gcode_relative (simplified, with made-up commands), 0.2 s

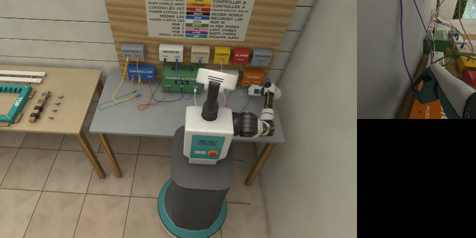R 611 -367 878, 77 0 -64, -1 100 -1, 1, tips 14 35 124, 16 58 125, 7 45 63, -10 43 56, -22 41 51. Base. Camera -653 100 2168, 60 3 -80, 6 -100 1

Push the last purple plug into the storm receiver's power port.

G91 G1 X2.6 Y16.2 Z15.6 A0.0 B0.0 C0.8 S0.0
